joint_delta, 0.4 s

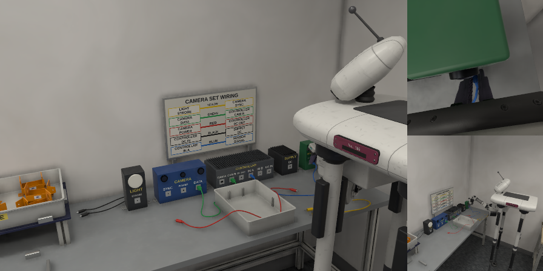R joints 64 74 -62 57 66 -79 -14, 852 -417 58, 42 0 -91, 0 -100 0, 11. Torso joints 599. Base. Camera -593 829 838, 87 -37 -32, -40 -92 -3

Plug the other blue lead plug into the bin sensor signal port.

R500496502502497512499489 B500500500
